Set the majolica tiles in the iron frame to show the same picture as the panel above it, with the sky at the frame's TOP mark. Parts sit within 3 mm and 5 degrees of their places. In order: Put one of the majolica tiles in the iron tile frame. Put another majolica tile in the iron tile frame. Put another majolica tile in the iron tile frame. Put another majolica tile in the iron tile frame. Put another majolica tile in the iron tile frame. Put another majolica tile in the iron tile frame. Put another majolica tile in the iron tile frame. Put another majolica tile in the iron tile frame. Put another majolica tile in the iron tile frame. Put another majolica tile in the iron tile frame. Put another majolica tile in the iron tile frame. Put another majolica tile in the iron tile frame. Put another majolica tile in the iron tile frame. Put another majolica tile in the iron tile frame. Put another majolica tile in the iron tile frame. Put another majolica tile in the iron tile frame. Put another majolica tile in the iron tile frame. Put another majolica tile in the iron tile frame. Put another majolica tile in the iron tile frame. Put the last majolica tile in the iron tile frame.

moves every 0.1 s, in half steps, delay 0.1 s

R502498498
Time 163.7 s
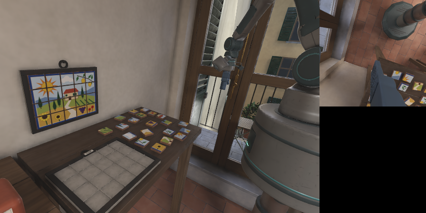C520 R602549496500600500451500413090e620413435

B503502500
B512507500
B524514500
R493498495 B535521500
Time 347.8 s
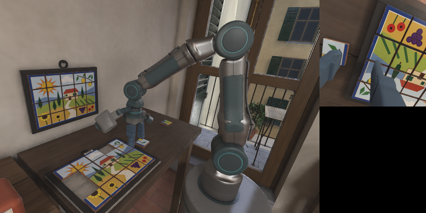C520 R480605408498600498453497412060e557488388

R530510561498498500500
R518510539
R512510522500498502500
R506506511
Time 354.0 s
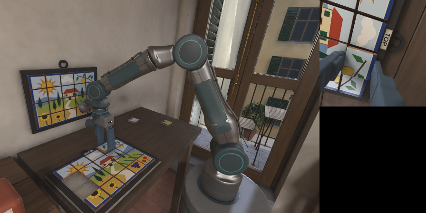C520 R445609407501600500415501553054e527499392

R502504500
R502500500
hold
hold
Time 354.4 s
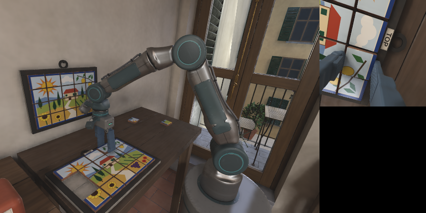C520 R445611407501600500415501553054e526500392

R502498502500500500510
R502498502500500500506
hold
hold
hold
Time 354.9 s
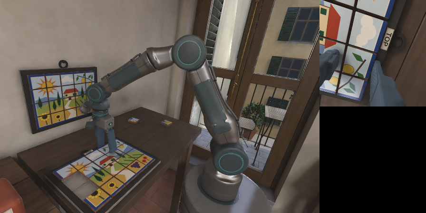C520 R445611407501600500415501553060e526500392

hold
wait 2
R502474500
R500454502
R505452507
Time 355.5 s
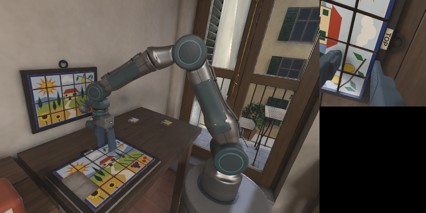C520 R445608407501600500415501553061e527500392

R513470516502502502500
R527482533
R543490551
R559494572500502500500
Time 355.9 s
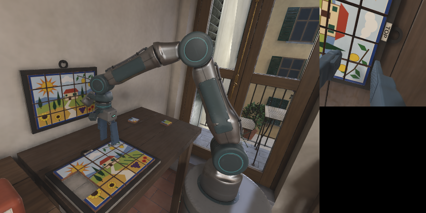C520 R449602411500600501416500554061e531497392

R570498584500502502500
R575500591
R577500593502502502500
R577500593
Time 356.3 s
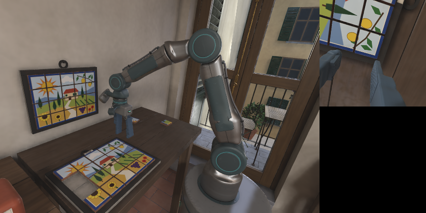C520 R462602428499600500416499555061e540494397

R577502591502502500500
R575502591502502500500
R575502591
R575500593502502500500
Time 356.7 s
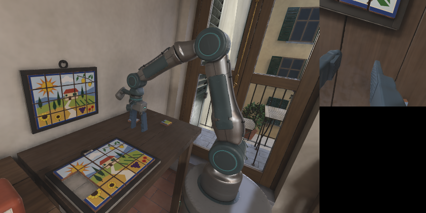C520 R477603447498600501417498556061e547492401

R575502591502502502500
R575502591
R575502591504502499500
R575502593504502499500
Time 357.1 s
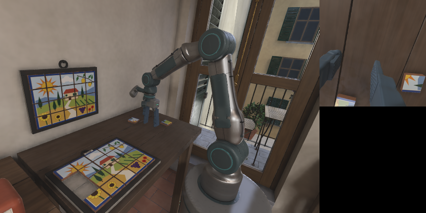C520 R493604466497600501418497557061e552492407

R575502591
R575504589
R570506584502502500500
R559508570
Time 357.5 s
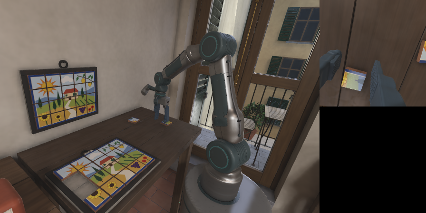C520 R508605485497600502418496557061e555493414

R546508556504502501500
R529510535
R516508519
R508506509502502500500
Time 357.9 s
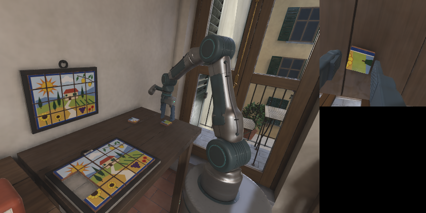C520 R516607495496600503419495558061e557495420

hold
R502498500
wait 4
R499498496
R497498494
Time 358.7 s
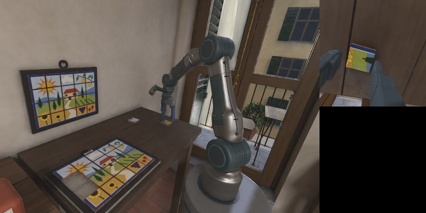C520 R517608496496600504419495559061e557495421

hold
hold
hold
R502512498
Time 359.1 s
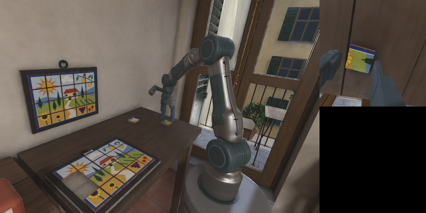C520 R516608496496600504419495559061e557495421

R502526498
R502530498
R500522498
R501512496
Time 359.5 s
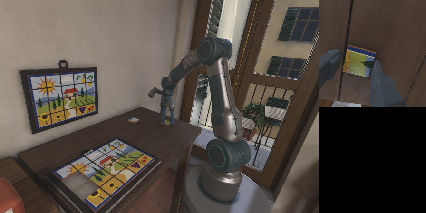C520 R516613496496600504419495559061e556496423

hold
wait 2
R500498498500500500490
hold
hold
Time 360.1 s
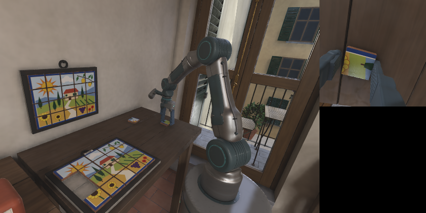C520 R516614496496600504419495559061e555497424

R502496498
hold
hold
R500482498500500500494
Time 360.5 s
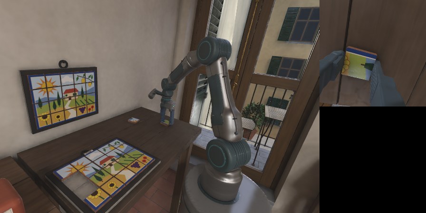C520 R516614496496600504419495559055e555497424

R500456498
R499446494
R497462486
R488480472500498498500
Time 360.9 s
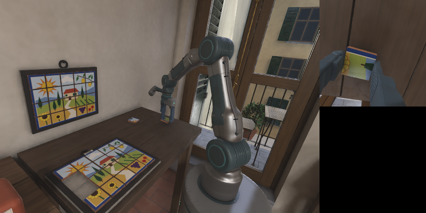C520 R516608496496600504419495559055e557495421

R477488454
R466490429
R458494408498498498500
R453496397
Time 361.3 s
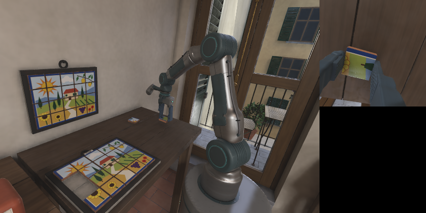C520 R512605487497600504419495558055e557493415

R451496394
R451496394498500498500
R450496392
R449496394496498499500
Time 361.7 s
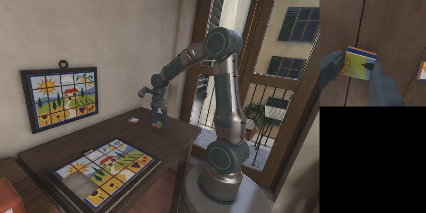C520 R502605466498600503418497558055e557490405

R451496394
R451498394
R450496392498498500500
R449496394496498499500
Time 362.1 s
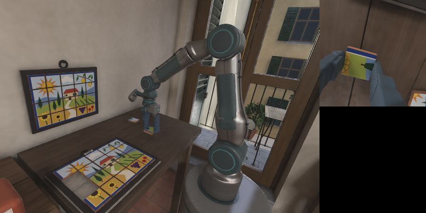C520 R491605445499600502418498557055e557489398

R451498394
R449498394
R451496394498498498500
R451496394
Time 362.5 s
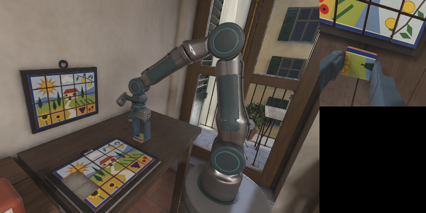C520 R481605423500600501417499556055e555489392

R449498394
R449498394496500501500
R449498396496498499500
R449496396
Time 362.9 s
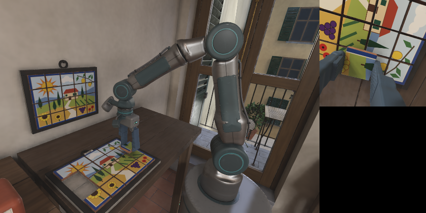C520 R471605402501600501417500556055e549490388

R449496396
R451496394496500499500
R451498394496498499500
R451498395
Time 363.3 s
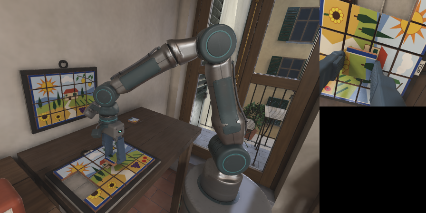C520 R460604381502600500416502555055e541493382

R452500401
R456500413498500498500
R465502427496498499500
R475504448
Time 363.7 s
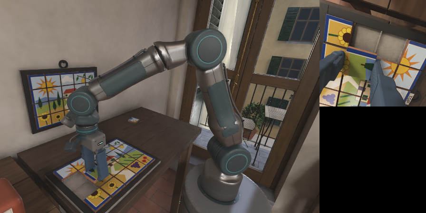C520 R450605361503600499416503554055e532497375

R486504468
R493504483498500500500
R496502493
hold
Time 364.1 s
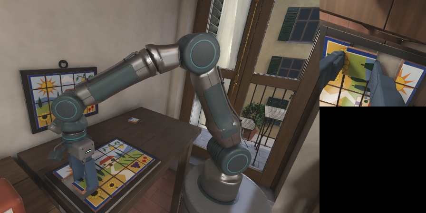C520 R446606352504600498416504553055e527500372

hold
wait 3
R505496503
hold
hold
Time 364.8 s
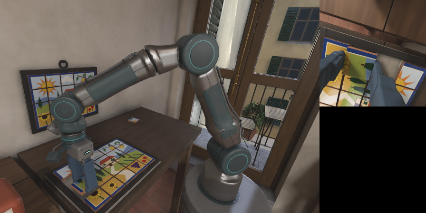C520 R446606352504600497416505553055e527500372

R502498502
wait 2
R504506501
R504518501
R504520499
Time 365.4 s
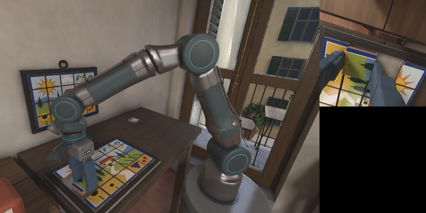C520 R446607353504600497416505553055e527500372

R502514500
R500506500
R500504502
R502502502
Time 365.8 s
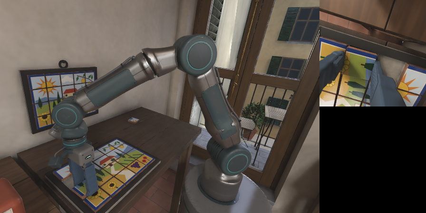C520 R446611352504600498416505553055e525501372

R502500502
hold
hold
R502498502500500500510
R502498502500500500506
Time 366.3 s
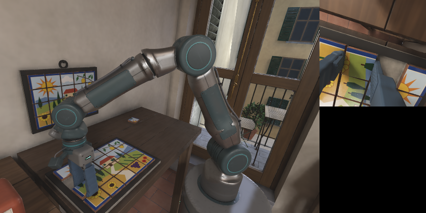C520 R446611353504600497416505553055e525501372

hold
hold
hold
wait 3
R500474502
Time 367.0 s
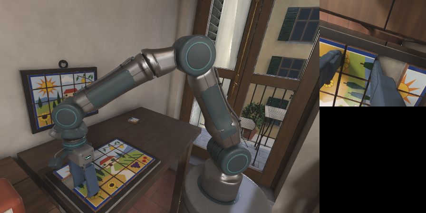C520 R446611353504600497416505553061e525501372

R500454502
R502452508500494502500
R503468516500486502500
R503482534500478502500
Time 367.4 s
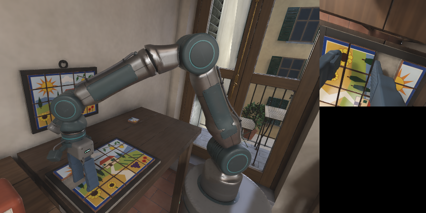C520 R446605353504600498415504552061e527499373

R504488552500470502500
R509492576500466502500
R512496593500466502500
R514498603501466504500
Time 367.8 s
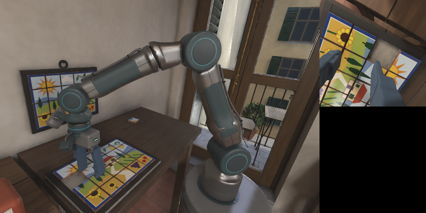C520 R447603363503600499406503535061e530498376

R514498603501466504500
R514498603503466504500
R514500603503466504500
R514500603501466504500
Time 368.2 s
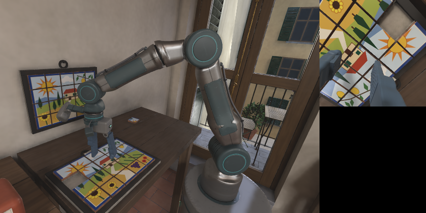C520 R449603384501600499401501511061e533496384

R516498603501466504500
R516498603501466504500
R518500600500464502500
R518500602500464502500
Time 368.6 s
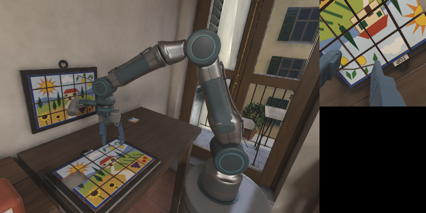C520 R451603405498600499401498486061e535495391

R518500602501466504500
R518498602501466504500
R518500602501466504500
R518500602500466502500
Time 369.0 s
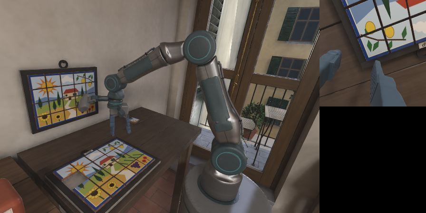C520 R455604426497600498408496462061e536496398

R518500602500466502500
R518500602500466502500
R520500602501466504500
R522500604500466502500
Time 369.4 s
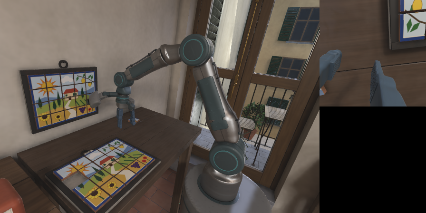C520 R458604447496600497420495441061e535498407

R520500602500466502500
R520502600498466502500
R520504594498466502500
R520506580498466502500
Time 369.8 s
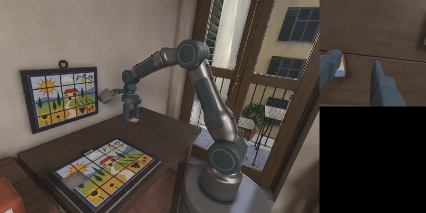C520 R462605469495600494437492423061e533502418

R516508560500466502500
R512508538500474502500
R506508521500482500500
R504506509
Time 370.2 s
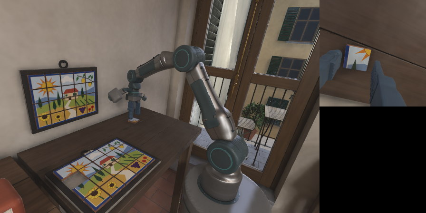C520 R465606482495600492456490411061e532507426

R503502504502496500500
R502498500
hold
hold
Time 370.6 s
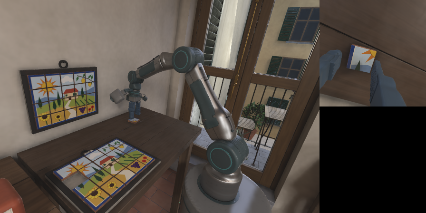C520 R466608484495600492460491409061e532508427

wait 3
R501498496
R501498494
hold
hold
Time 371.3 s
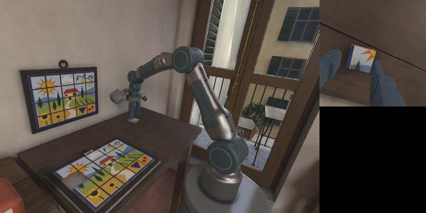C520 R466608484495600492460491409061e532508427

R500496498
hold
R502504498
R501520496
R501528496
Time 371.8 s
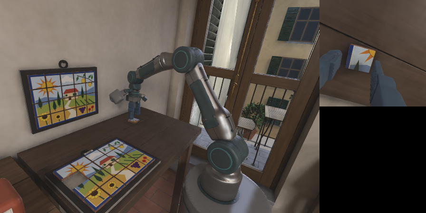C520 R465609483495600492460491409061e531508427

R501526496
R502516498
hold
R502500498500500500490
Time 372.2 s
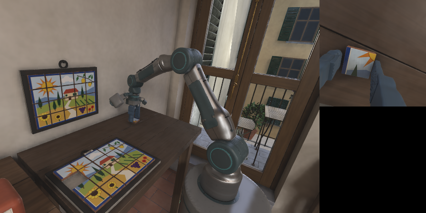C520 R465614483495600492460491409061e530509428

hold
hold
hold
hold
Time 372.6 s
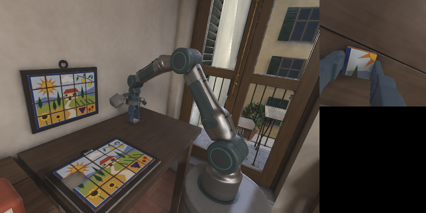C520 R465614483495600492460491409055e530509428

hold
R500482498500500500494
R500456498
R501446494500496500500
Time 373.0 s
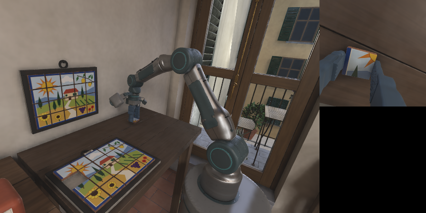C520 R465612483495600492460491409054e530509428

R502460487500490500500
R500478471500480500500
R498488449498466500500
R497490423498452500500
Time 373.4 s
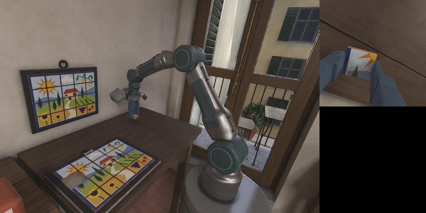C520 R465605479496600491469491405054e532506425

R495492401498440500500
R494494387498432498500
R493494383498428498500
R494494385496428499500
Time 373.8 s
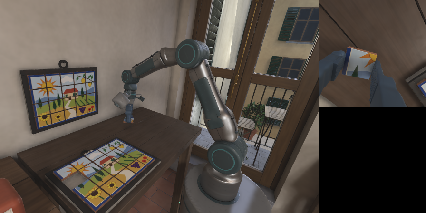C520 R464604459501599490513490401054e533502416

R495494389496430499500
R493496391498430498500
R491496392498430498500
R487496394498428498500
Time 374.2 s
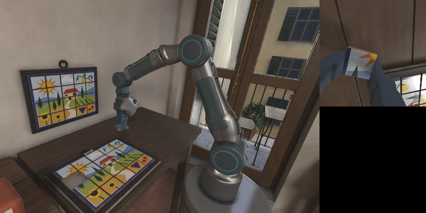C520 R462604437507599491559488420054e534498406

R488496396498428498500
R486496399498430498500
R484494399498430498500
R482494400497430496500
